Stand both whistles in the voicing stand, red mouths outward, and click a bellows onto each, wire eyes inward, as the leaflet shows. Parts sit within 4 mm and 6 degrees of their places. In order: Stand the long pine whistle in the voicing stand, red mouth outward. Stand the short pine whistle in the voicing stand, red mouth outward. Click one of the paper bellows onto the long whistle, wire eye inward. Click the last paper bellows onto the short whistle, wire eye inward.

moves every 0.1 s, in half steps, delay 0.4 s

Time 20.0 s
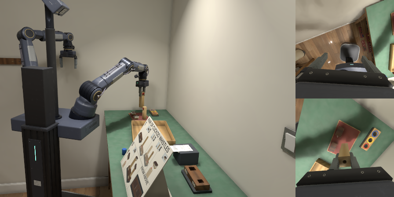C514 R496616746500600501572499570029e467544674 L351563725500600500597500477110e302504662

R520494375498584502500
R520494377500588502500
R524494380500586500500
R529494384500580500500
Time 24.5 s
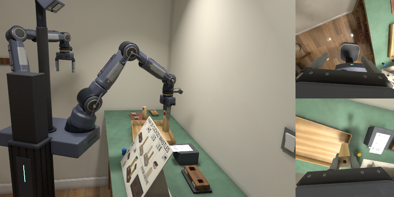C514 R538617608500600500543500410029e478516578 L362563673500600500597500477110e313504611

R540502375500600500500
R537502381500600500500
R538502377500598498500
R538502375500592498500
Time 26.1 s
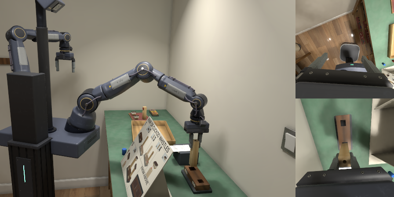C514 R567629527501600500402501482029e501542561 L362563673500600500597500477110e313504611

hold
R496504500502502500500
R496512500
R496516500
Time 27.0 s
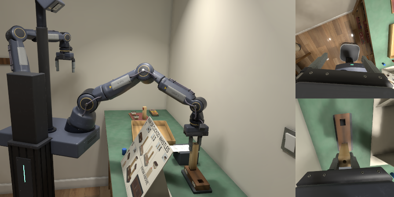C514 R566632527501600500401501483029e502543561 L362563673500600500597500477110e313504611

R498514500
R498508500
hold
hold
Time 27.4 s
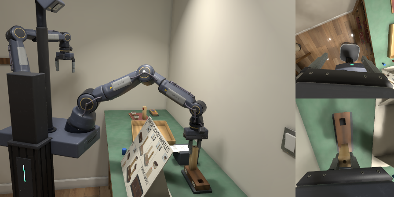C514 R566637527501600500401501483029e503545561 L362563673500600500597500477110e313504611

R498502500500500500527
hold
hold
hold
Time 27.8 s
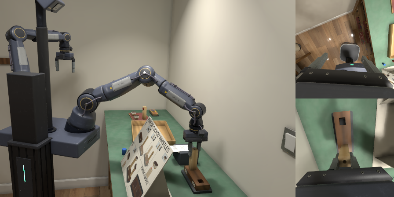C514 R566639527501600500401501483029e504546561 L362563673500600500597500477110e313504611

hold
hold
R498488498
R498478498
R496462502
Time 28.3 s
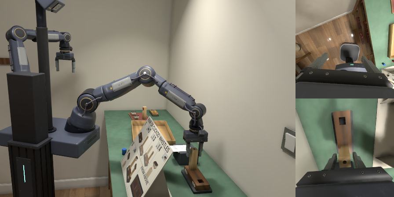C514 R566640527500600500401500483056e504547561 L362563673500600500597500477110e313504612

R493448510
R488448531500498500500
R475460564500494500500
R467478596500486500500
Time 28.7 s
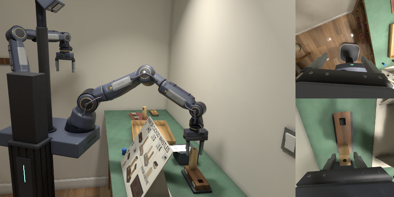C514 R566637527501600500401501483056e503546561 L362563673500600500597500477110e313504611

R461490611500476500500
R459498617500464502500
R457498619500454502500
R457498619502446500500
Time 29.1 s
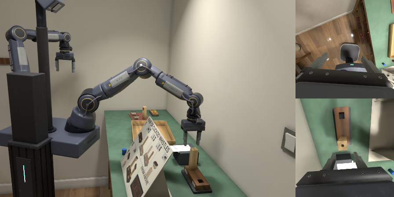C514 R563628537501600500402501480056e499537565 L362563673500600500597500477110e313504611

R457498619502438500500
R459498615500436500500
R459498619500440500500
R459498611500450500500
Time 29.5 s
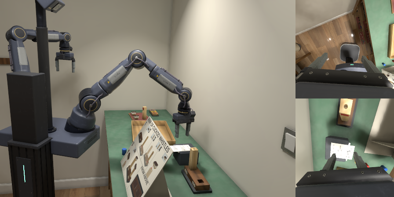C514 R553627566501600500415501448056e488525576 L362563673500600500597500477110e313504612

R464498600500460500500
R472498572500472500500
R480498549502482502500
R488498525502490502500
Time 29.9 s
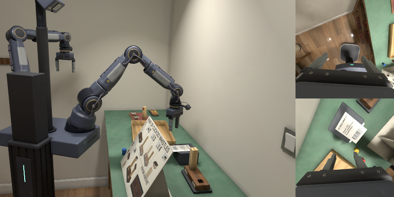C514 R544627591501600500445501416056e482521581 L362563673500600500597500477110e313504612

R495498508500496500500
hold
hold
hold
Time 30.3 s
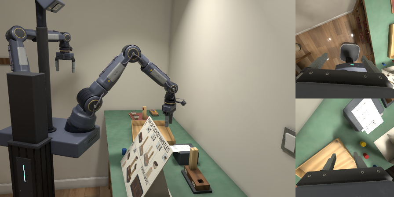C514 R540627602500600501458500409056e481520584 L362563673500600500597500477110e313504611

B507503500
B518509500
B531515500
R495498508 B542520500
B549523500
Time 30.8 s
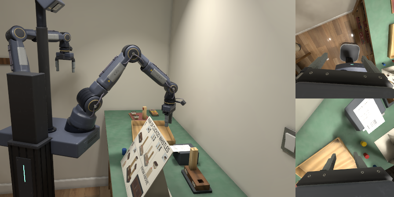C514 R540627603500600500459500409056e481520585 L362563673500600500597500477110e313504611

B554525501
B556526501
B553525500
B549524500
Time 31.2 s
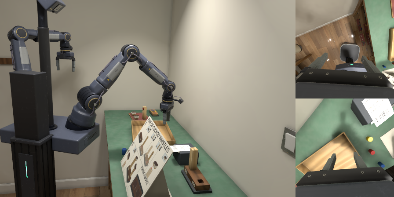C514 R536627619500600501459500409056e477520603 L358563689500600500597500477110e309504630

B539519500
B529514500
B517508500
hold
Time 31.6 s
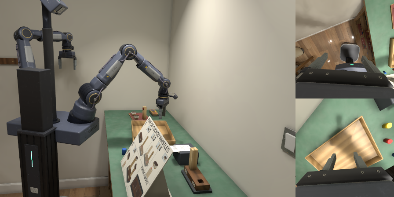C514 R531627644500600500459500409056e471520628 L353563715500600500597500477110e304504655

hold
hold
hold
hold
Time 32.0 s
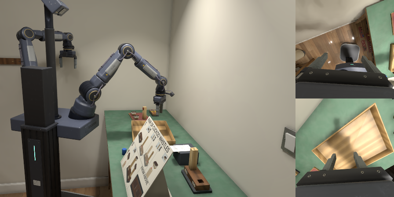C514 R528627656500600500459500409056e469520637 L350563726500600500597500477110e301504663

hold
hold
R493498509500496500500
R490498523500492500500
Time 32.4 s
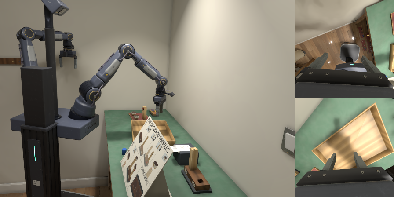C514 R529627655500600500459500409056e469520637 L350563725500600500597500477110e302504664

R482500549500486500500
R474500570500480500500
R467500592500472500500
R461500607500464500500
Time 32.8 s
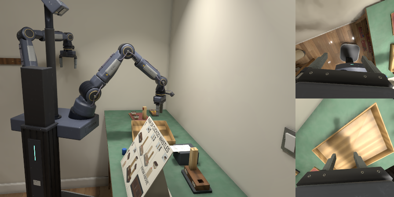C514 R528627656500600500460500408056e469520637 L350563725500600500597500477110e302504664

R459500613500454498500
R459502613500448498500
R459500613500446500500
R459500613500444500500
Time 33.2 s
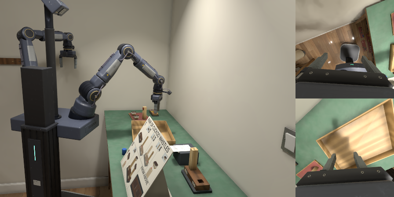C514 R524628670500600500474500404056e468521642 L350563725500600500597500477110e302504664

R459500613502448500500
R461502613502456500500
R461502607500464500500
R466504596500472500500
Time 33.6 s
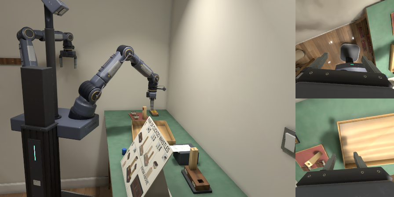C514 R515628694500600500510500400056e467524652 L350563725500600500597500477110e302504664

R472506574502480500500
R480510551502486498500
R490512523
R495510508500498500500
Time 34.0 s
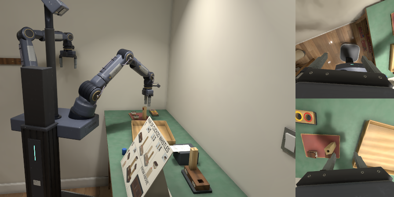C514 R506629719500600500542500409056e465532664 L350563725500600500597500477110e302504663

R500508500
hold
hold
R498498498
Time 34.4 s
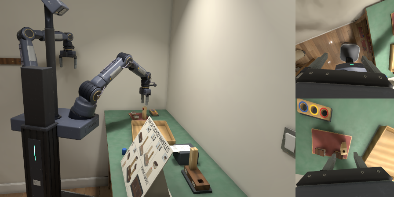C514 R502631731500600500552500415056e464538671 L350563725500600500597500477110e301504663

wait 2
R498508500
R500520500
R500538500502500500500
R498550500
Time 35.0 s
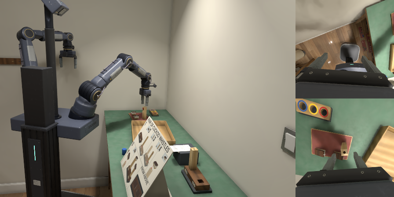C514 R502633731500600500552500415056e464539672 L350563725500600500597500477110e301504663

R498546498
R498532498
R498518498
R498512500500500500461
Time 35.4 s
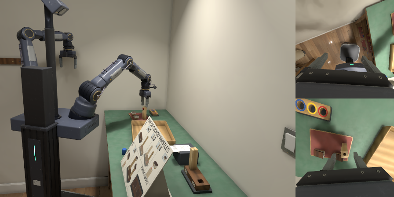C514 R502639731500600500552500415056e466542673 L350563725500600500597500477110e301504663

R498508500
hold
hold
hold
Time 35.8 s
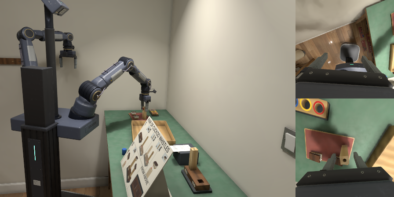C514 R502645731500600501552501415056e466545674 L350563725500600500597500477110e301504663

hold
hold
hold
R498488498500500498490
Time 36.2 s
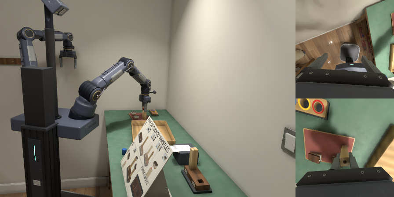C514 R502646731500600500552500415024e466546675 L350563725500600500597500477110e301504663

R498474498
R498456496500498500500
R501440490
R509428467500496500500
R517426439500492500500
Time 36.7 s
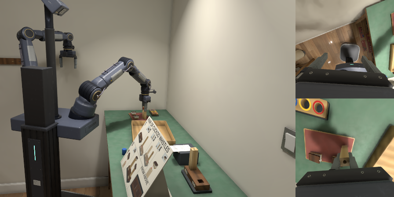C514 R502645731501600500552500415024e466545675 L350563725500600500597500477110e301504663

R525442410500490500500
R531464390500488500500
R535482380498484502500
R536492378498482502500
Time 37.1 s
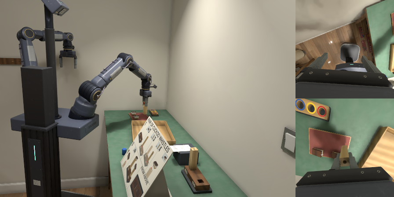C514 R504632727501600501554500416023e465538670 L350563725500600500597500477110e301504663

R533496380500478500500
R536496378500476498500
R536494378500472500500
R533494382498470500500
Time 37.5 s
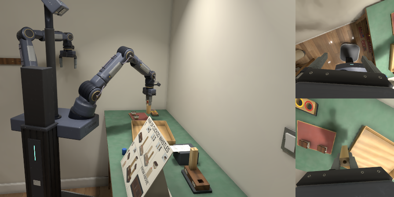C514 R512625701500600500564501423023e468525651 L350563725500600500597500477110e302504663

R534496380498468500500
R534496380500466500500
R534496380500466500500
R536494378500466500500
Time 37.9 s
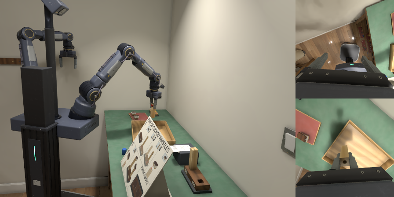C514 R519625678500600501577501436023e469521640 L350563725500600500597500477110e302504664

R536494378500470500500
R536494376498472498500
R533496382498476498500
R533496382500478500500
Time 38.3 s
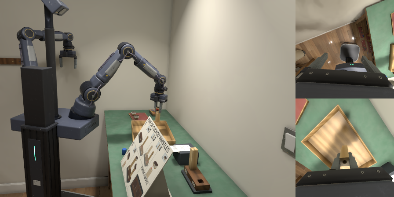C514 R528624650499600501591501459023e470518626 L350563725500600500597500477110e302504664

R534496380500482500500
R533496384500484500500
R530494394500488498500
R523496408498490498500
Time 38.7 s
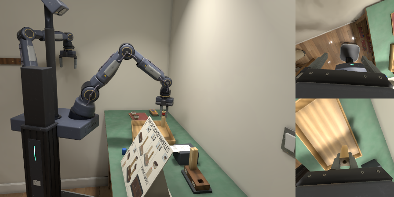C514 R536624627500600500597500475023e472519620 L350563725500600500597500477110e302504664

R515496435498494500500
R509496463500496500500
R503498482
R498498494
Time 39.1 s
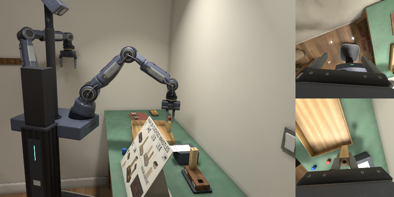C514 R544623602500600500599500486023e477524611 L350563725500600500597500477110e302504664

R498498500
hold
hold
hold
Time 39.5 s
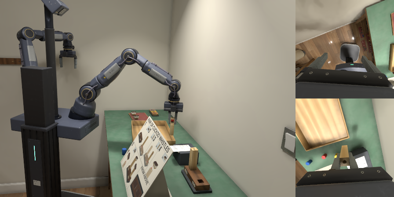C514 R545623597500600500599500488023e478526610 L350563725500600500597500477110e302504664

hold
R498498500
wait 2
R496498500
hold
B497499500
B488494500
B476488500
B464482500
B454478500
B448475500
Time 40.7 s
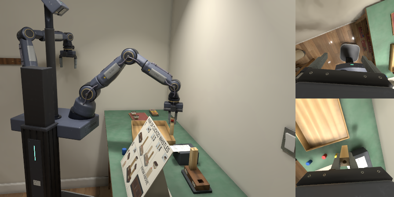C514 R545623597500600500599500488023e478526609 L350563725500600500597500477110e302504663

B445473500
B446473500
B449475500
B457479500
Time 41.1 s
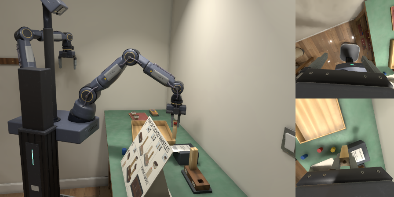C514 R549623581500600500599500488023e482526594 L354563709500600500597500477110e305504647

B466484500
B478490500
B491496500
hold
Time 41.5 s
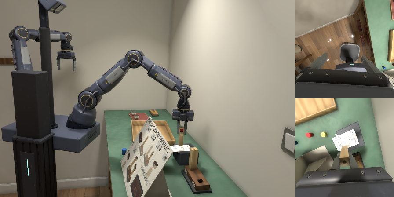C514 R555623556500600500599500488023e487526569 L360562684500600500597500477110e311504623

hold
hold
hold
hold
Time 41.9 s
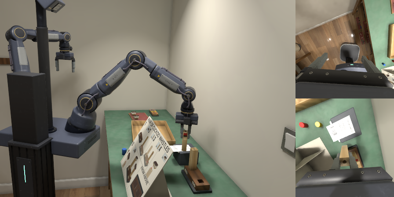C514 R557623545500600501599500488023e490526558 L362562673500600500597500477110e313504612

hold
hold
R491498487500498500500
R484500471500496500500
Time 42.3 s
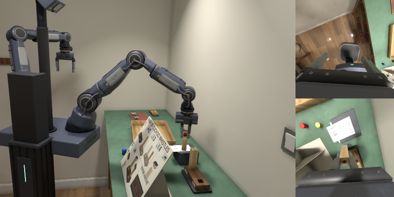C514 R557623545500600500599500488023e490526558 L362563674500600500597500477110e313504612

R478500444500490500500
R480502418500486500500
R504504398500482500500
R531506386500478500500
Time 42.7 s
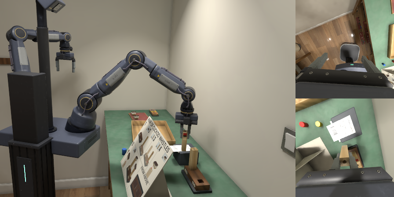C514 R556623543500600500599500489023e489526557 L362563674500600500597500477110e313504612

R553508386500476500500
R563512393500478498500
R558526404500484498500
R548538424498488498500
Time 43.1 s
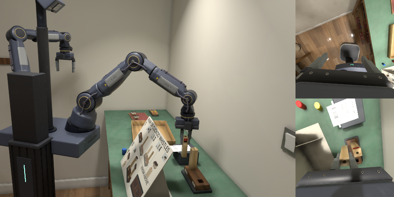C514 R556624526499600500600501500023e490528552 L362563674500600500597500477110e313504612

R530542454
R512540481
R500528496500498498500
R498518500
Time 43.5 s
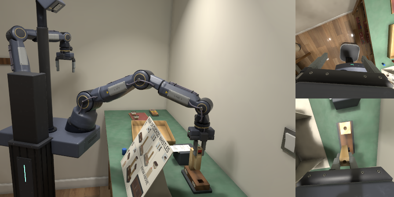C514 R568629504499600501599501515023e500548539 L362563673500600500597500477110e313504612

R498510500500500500500
hold
R498500500
hold
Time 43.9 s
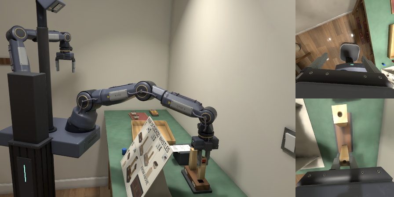C514 R571637500500600500598500518023e503560534 L362563674500600500597500477110e313504612

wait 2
R498504498
R498508498
R498510498
R498510498
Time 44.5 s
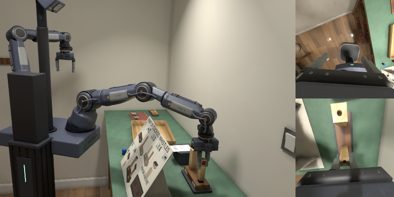C514 R571638500500600500598500517023e503561534 L362563673500600500597500477110e313504612

R496516500
R498520500
R498522500
R498520500
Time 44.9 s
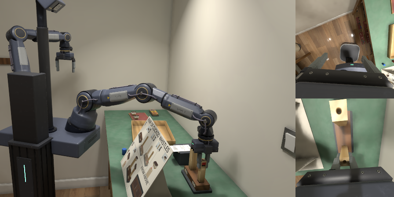C514 R571640500500600500598500517023e503562534 L362563673500600500597500477110e313504612

R498514500
R498508500
hold
R498500500
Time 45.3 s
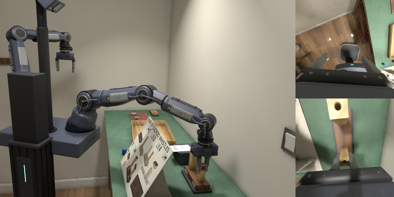C514 R571644500499600500598501517023e504565534 L362563673500600500597500477110e313504612

hold
hold
R498500500500500500533
hold
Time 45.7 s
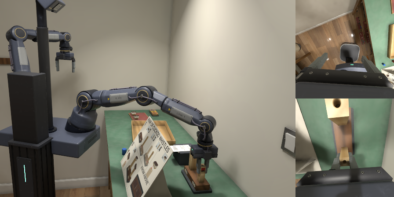C514 R571646500500600500598500517023e504566534 L362563674500600500597500477110e313504612

hold
hold
hold
hold
R498490500
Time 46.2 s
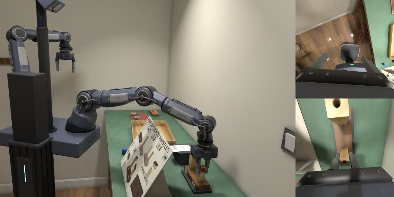C514 R571646500499600500598501517036e504566534 L362563673500600500597500477110e313504612

R498478500
R496456502
R494430506
R488416525
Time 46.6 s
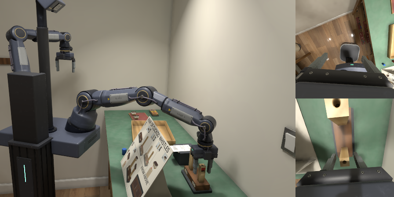C514 R571646500499600500598501517056e504566534 L362563673500600500597500477110e313504612

R475418556
R465434586
R456458605
R451480616
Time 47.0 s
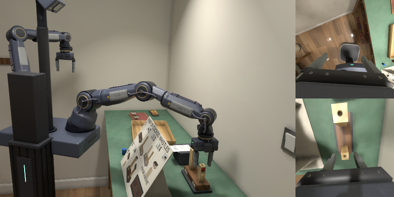C514 R571635500500600500599500517056e503560534 L362563673500600500597500477110e313504612

R451492616500498500500
R451498616
R451498616502498502500
R451498616502498502500
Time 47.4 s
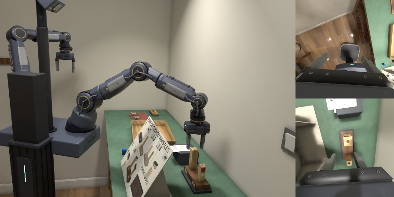C514 R563624519500600500598500517056e497538545 L362563674500600500597500477110e313504612

R451498616500496500500
R451498614
R453498615
R451500616502498502500
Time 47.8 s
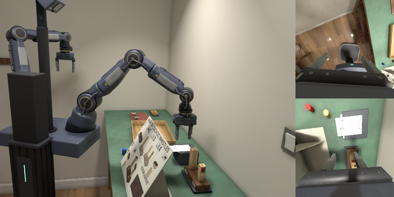C514 R553624545500600500598500519056e488525556 L362563674500600500597500477110e313504612

R451502616
R456516601500498500500
R465536582
R478544550
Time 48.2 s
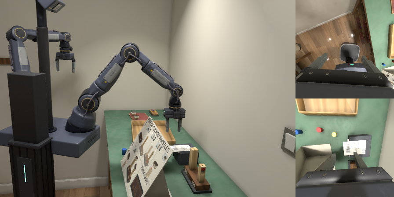C514 R542624570500600500598500520056e481517563 L362563674500600500597500477110e313504612

R488538523
R496524504
hold
hold
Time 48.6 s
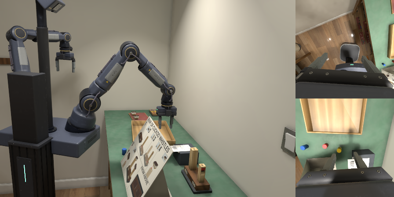C514 R534630591500600499598500522056e481517570 L362563674500600500597500477110e313504612

hold
hold
hold
hold
